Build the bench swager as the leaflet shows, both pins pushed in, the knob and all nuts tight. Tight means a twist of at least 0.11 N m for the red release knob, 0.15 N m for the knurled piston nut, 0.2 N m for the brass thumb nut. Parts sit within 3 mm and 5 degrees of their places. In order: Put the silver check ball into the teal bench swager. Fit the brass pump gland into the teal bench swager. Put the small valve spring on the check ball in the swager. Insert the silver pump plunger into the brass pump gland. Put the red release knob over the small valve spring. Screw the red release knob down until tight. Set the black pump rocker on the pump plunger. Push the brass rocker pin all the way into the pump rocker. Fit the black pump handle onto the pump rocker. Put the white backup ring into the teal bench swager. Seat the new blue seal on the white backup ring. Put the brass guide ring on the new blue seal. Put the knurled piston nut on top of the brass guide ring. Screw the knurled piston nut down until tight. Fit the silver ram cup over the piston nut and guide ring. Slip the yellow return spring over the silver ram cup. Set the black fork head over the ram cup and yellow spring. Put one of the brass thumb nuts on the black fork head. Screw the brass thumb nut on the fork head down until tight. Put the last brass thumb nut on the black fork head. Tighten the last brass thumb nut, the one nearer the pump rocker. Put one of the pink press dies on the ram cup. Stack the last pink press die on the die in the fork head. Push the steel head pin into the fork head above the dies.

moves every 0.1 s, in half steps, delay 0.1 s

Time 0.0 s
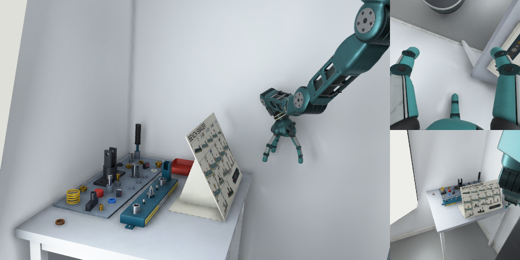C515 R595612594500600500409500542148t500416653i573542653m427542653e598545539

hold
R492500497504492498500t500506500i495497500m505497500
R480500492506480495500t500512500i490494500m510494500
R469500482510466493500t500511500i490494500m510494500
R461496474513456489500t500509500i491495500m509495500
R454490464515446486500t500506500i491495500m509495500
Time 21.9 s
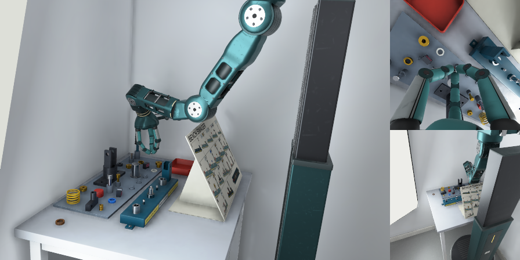C515 R463613585522597496492497400006t500488652i510506652m491505653e508559542

R471464379493480485500
R475464378494480487500
R477464377493478492500
R483466377495474497500
R491470377497470503500
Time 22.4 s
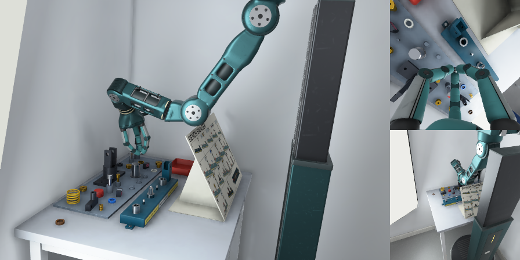C515 R457603553533594497511493401006t500488652i510506652m491505653e504559530

R503478375497466511500
R512488374496460520500
R521510377496456527500
R526530380494456527500
R527548388491458524500
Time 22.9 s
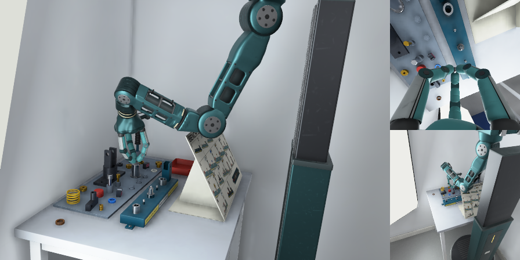C515 R458601522517598505545496411006t500488652i510506652m491505653e515564517

R522558398490462520500
R517560417490468516500
R512556433492476513500
R509552457494484508500
R505544477497490505500
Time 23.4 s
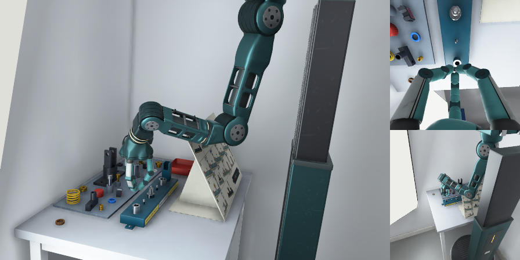C515 R463615499501600501569500427006t500488652i510506652m491505653e532568515

R501526491
hold
hold
hold
hold
R503508501
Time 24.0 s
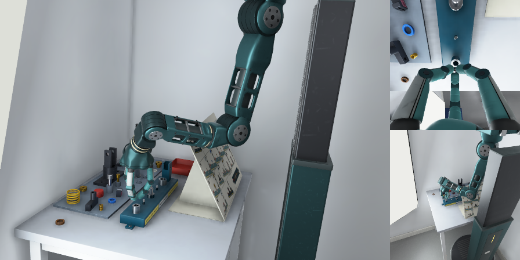C515 R463620497500600500571500429006t500488652i510506652m491505653e534569516

R503516503
R503520503
R503518503
R503512501
hold
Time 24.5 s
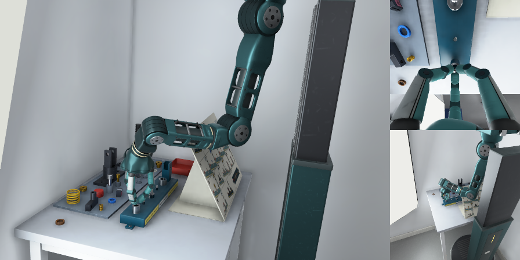C515 R464624498500600500571500429006t500488652i510506652m491505653e534569516

hold
Ri489492493
Rt500506497i492494495m508495495
Rt500502499i497498498m503498498
Rt500499500i501500500m499500500
Rt500499500i501501500
Rt500498500i502501500m499501500
Rt500498500i502501500m498501500
Rt500495500i505503500m494503500
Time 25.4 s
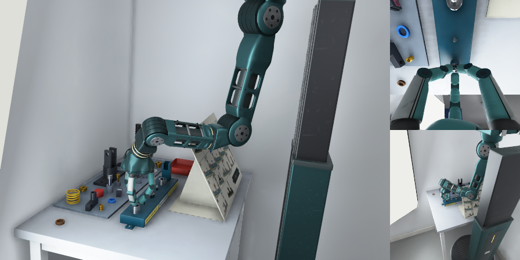C515 R464624498500600500571500429010t500486652i512507653m489506653e535569516

Rt500496500i504502500
hold
hold
R500498500
R500492500m500500499
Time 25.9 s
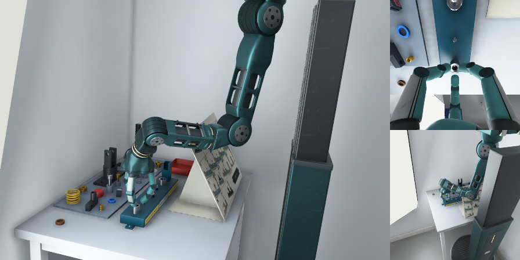C515 R464624498500600500571500429020t500482652i516509653m484509653e535569516

R500484500
R500476500
R500476500
R500484500
hold
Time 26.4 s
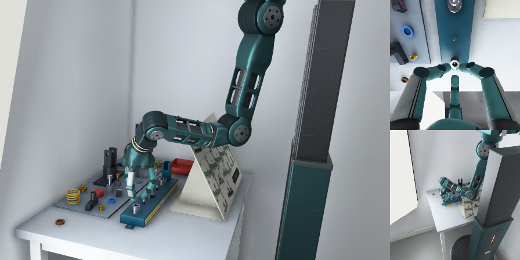C515 R464619498500600500571500429020t500482652i516509653m484509652e534569516

hold
hold
R500488519497506499500t500494500i505503500m495503500
R501476542495514497500t500491500i508505500m492505500
R503466566494524496500t500492500
R504460583492530496500
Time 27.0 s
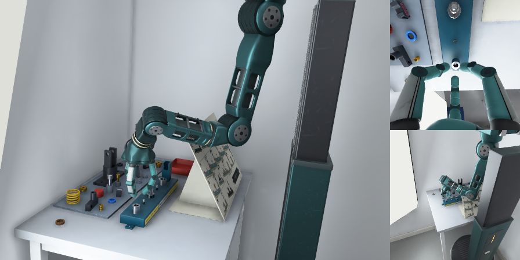C515 R464617501501600498567498426029t500477652i519511653m481511652e535569517

R504456602490534495500
R505456618485538494500
R506458628483540493500
R507462632481540494500
R506464635481540494500
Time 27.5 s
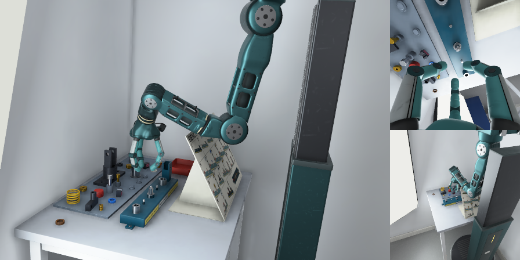C515 R465606528503599486541486410039t500473652i524514653m476514652e533569522

R506468635481540494500
R504474635482540491500
R504482635484540490500
R502502636492542488500
R503524632502542487500
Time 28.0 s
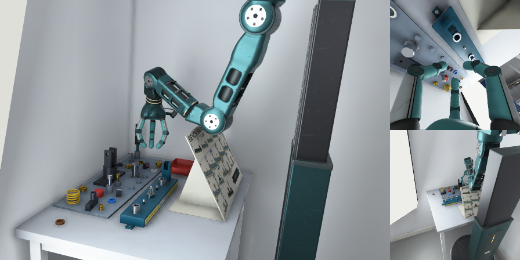C515 R467598562501595468506468406039t500473652i524514653m476514652e521565536

R505544625517542488500
R507558618529540491500
R509566611534538493500
R511568604536538495500
R509566592532532496500
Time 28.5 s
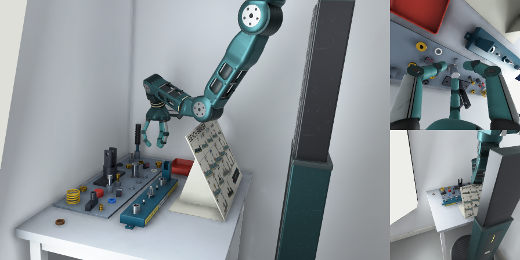C515 R468610594500598480469481407039t500472652i524514653m476514652e514559549

R508562575528526497500
R503554547521516500500
R499546523513508500500
R500528506
R499510503
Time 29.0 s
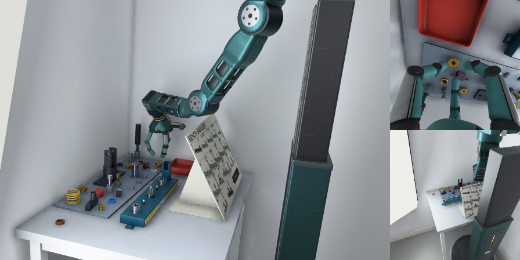C515 R470624612500600499450499413039t500472652i524514653m476514652e511556554

hold
hold
R500512500
R500524500
R500530500
